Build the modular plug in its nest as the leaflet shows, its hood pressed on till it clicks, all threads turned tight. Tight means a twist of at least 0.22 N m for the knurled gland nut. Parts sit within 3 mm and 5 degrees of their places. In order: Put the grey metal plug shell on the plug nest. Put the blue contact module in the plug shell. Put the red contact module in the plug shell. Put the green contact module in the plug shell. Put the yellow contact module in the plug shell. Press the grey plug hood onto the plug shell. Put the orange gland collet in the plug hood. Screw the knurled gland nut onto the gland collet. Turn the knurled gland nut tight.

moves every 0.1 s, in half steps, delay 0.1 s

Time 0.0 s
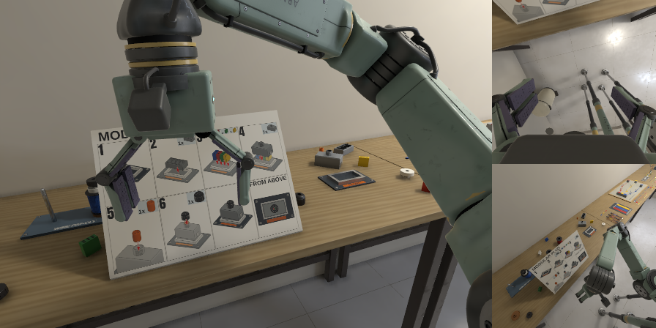C522 R481538315500600500600500508120e556505358

hold
R500502500
Re501494502
Re503488505
Re502484507
Re502484507
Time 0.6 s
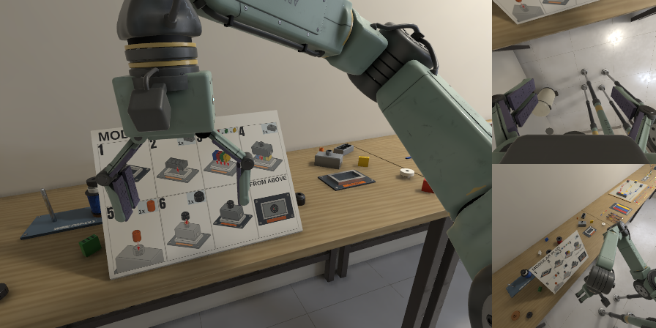C522 R481538315500600500600500508120e556504358

R500500500e503484505
R500498500e501488504
hold
R500500500
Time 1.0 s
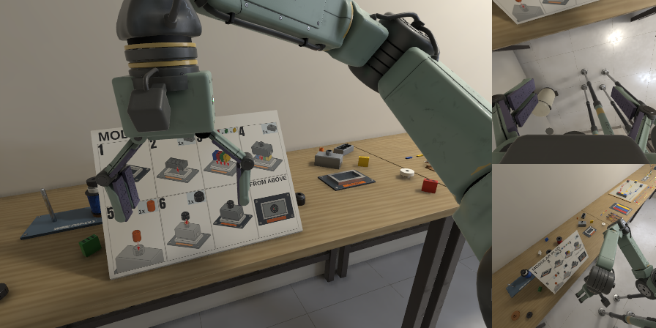C522 R481538315500600500600500508120e556500359

hold
hold
hold
B503497502
B509491506
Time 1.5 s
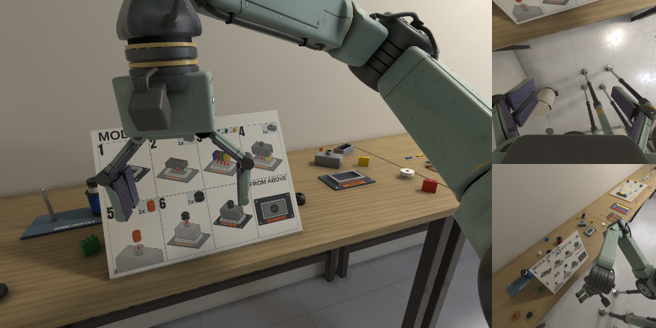C522 R481538315500600500600500508120e556500359

B516484510
B522478513
B527473517
B532469520
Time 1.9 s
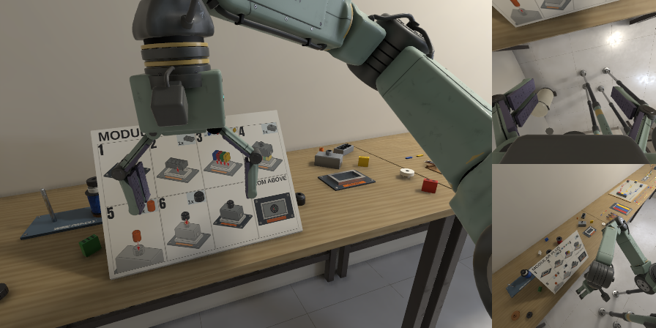C522 R484538319500600500599500511120e558500366

B536466522
B540462524
B540461525
B541461526
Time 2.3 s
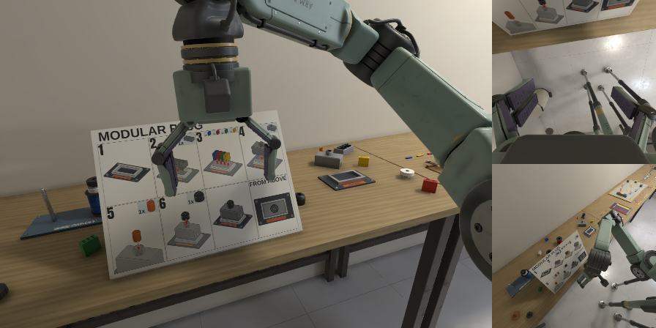C522 R491538331500600500599500517120e562500382

B540462525
B540462524
B536465522
B533468521
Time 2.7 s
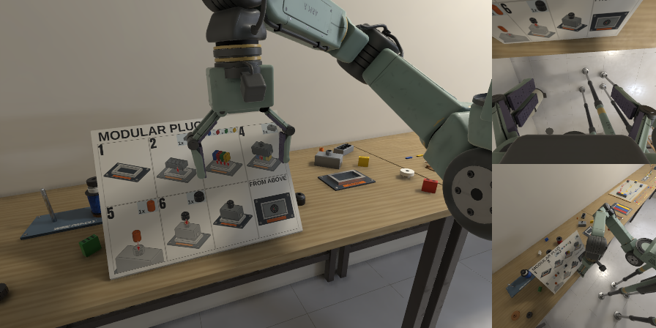C522 R499538344500600500597500525120e565500401

B528473518
B523478514
B517483511
B511489507
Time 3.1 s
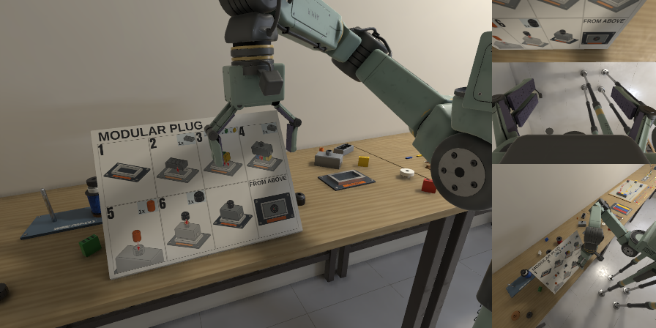C522 R503538354500600500595500530120e566500414

hold
hold
hold
hold
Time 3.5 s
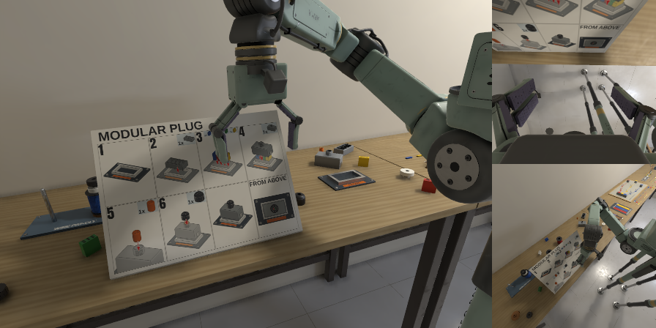C522 R504538357500600500595500531120e566500418

hold
hold
hold
R516502516500504500460
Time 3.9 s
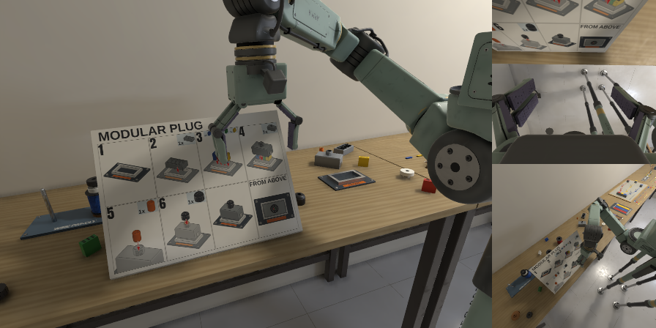C522 R504538356500600500595500531120e566500417

R534506533500510500460
R550510551500514500460
R561514564500516500460
R567514572500518500460
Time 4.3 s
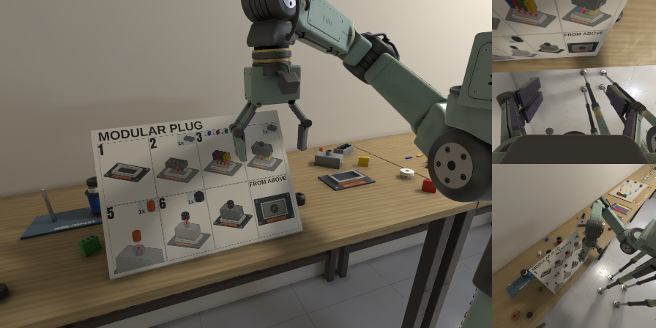C522 R511539363500600500597500525108e576503421

R569514577500520500461e617520508
R568516579501520498500e623506493
R567516581501520498500e625500481
R564516582501520498500e616502473
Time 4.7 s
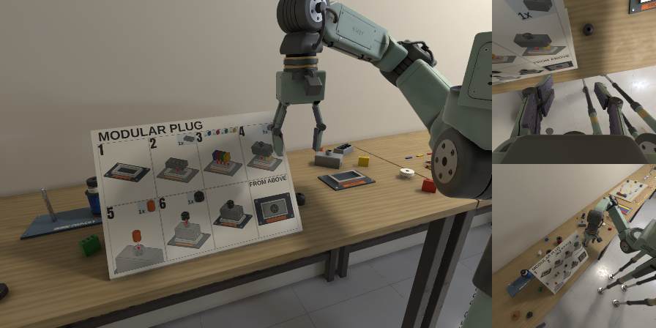C522 R527543382499600500600501509067e601508423

R562516585501520498500e609498465
R561516584501520498500e598498461
R560514586500520500500e584512464
R557516587500520500500e573508463
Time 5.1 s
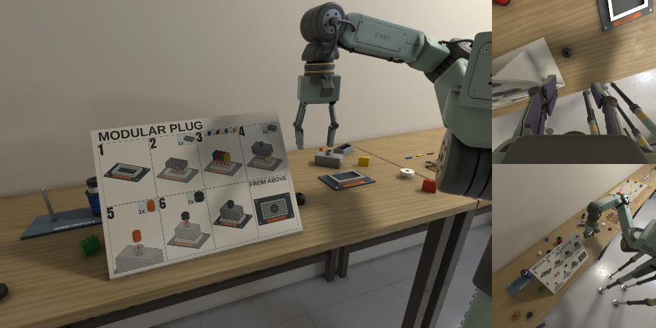C522 R539546398500600500600500496060e625509416

R557518587501520498500e565496458
R556516589501520498500e552502465
R553516589503520499500
R552518591503520499500e534504476
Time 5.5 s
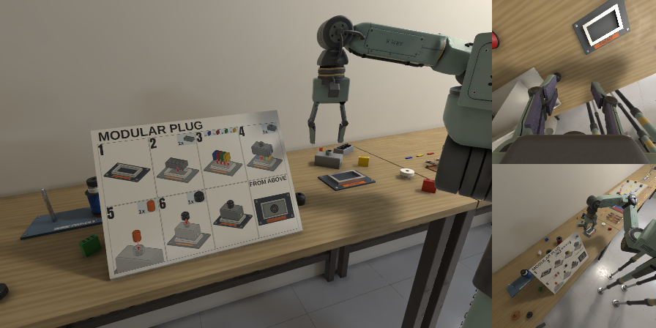C522 R554550420500600499598500479060e639510408

R550518587501518498500e526484473
R550516592501520498500e517490482
R547518593502520501500
R548520595502520501500
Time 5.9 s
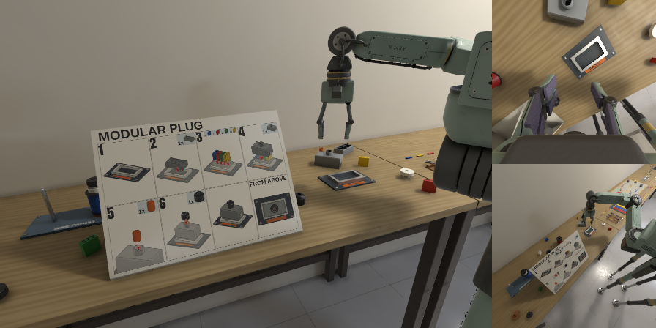C522 R565554440500600499593499464060e645510403

R547518593503520499500
R545518592503520499500
R542518592503520499500
R544520593501520498500
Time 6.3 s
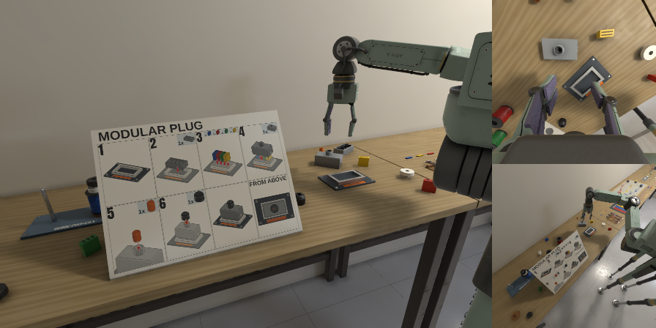C522 R576558460500600499587500450060e645514404

R544522593501520498500
R542522592502520501500
R542522592502520501500
R543524595503520499500
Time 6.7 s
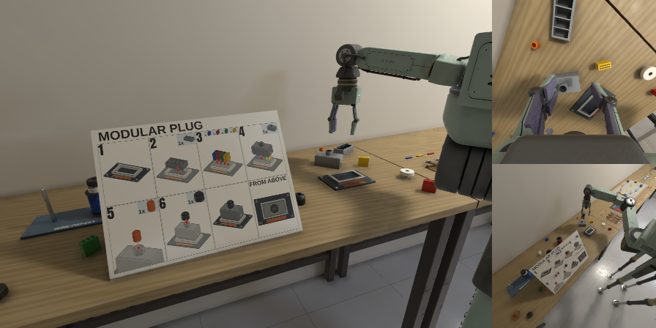C522 R586563480500600499578499437060e641517409

R540528593503518499500
R536530584503518499500
R533532576503516499500
R523532557503512499500
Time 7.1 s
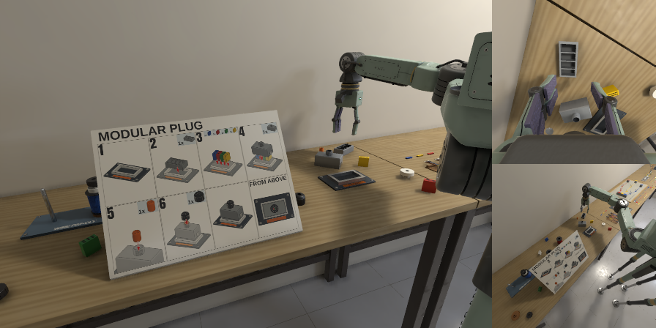C522 R596569499499600499568499427060e631521416

R514530537503510499500
R504518521
hold
hold
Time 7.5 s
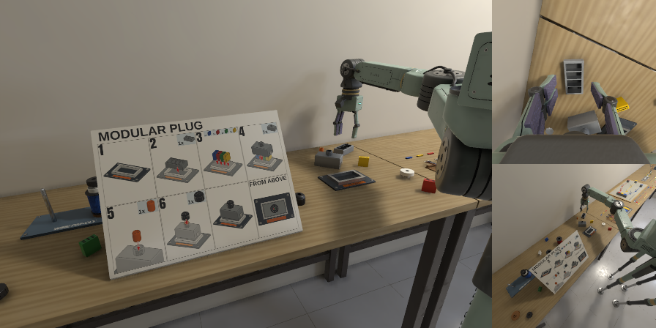C522 R599574506500600499564500423060e624524420

hold
hold
hold
R497518498
R494536494500498500500
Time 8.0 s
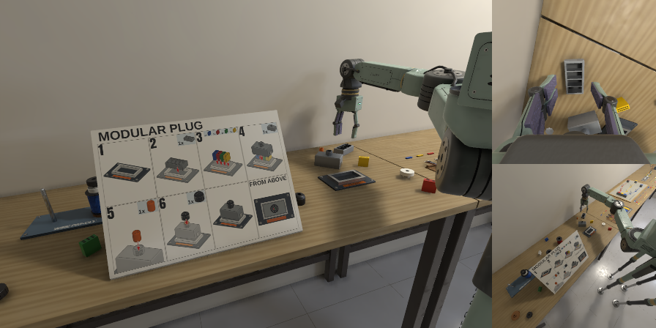C522 R599574506500600500564500423060e625524420

R496544495500496500500
R497542496
R499540497500498500500
R500536500500498500479
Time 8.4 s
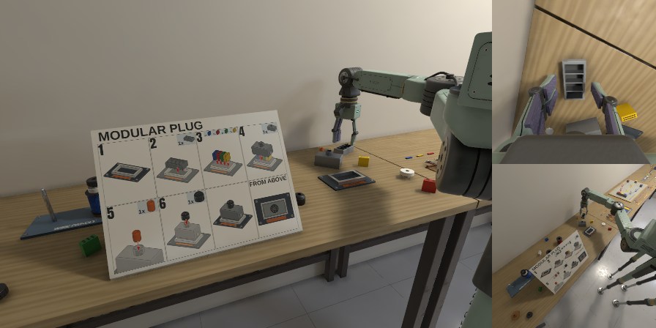C522 R598583505500600500565500424060e627528420

R500524500
R500510500
R500502500
hold
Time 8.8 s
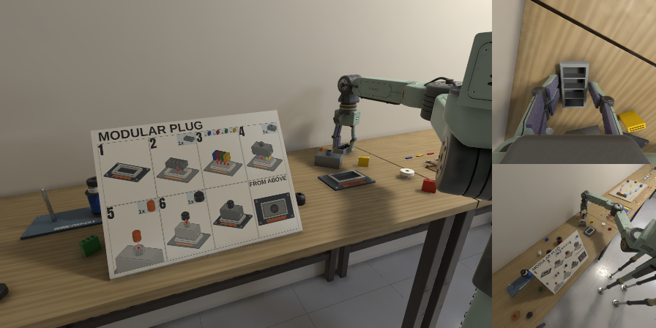C522 R598588505500600500566500425050e628531420

hold
hold
R500500500500500500494
hold
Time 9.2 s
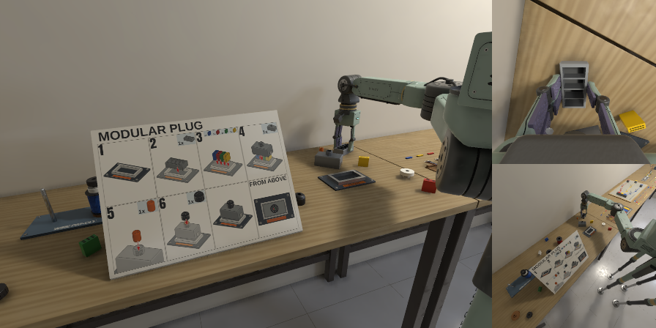C522 R598588505500600500566500425044e628531420

hold
R498478499500502500500
R498456495500506500500
R494432483500510500500
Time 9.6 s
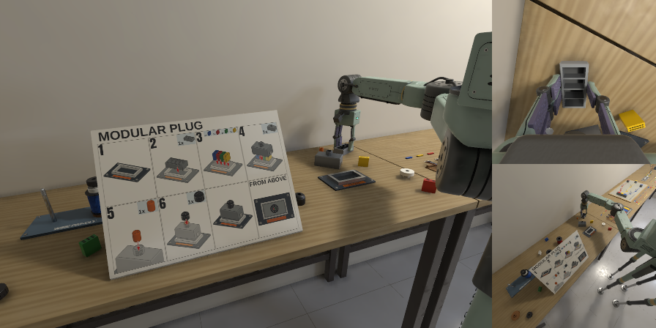C522 R598587505500600500566500425043e627530420

R491424467500512500500
R484426447500512500500
R478440428500512500500
R473458416500514500500
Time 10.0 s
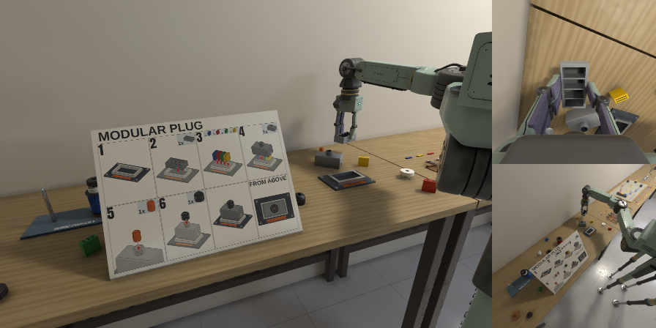C522 R596571498500600501559500419043e632522416

R470472406497514501500
R470484403497514501500
R470494406497514501500
R470500403497514501500
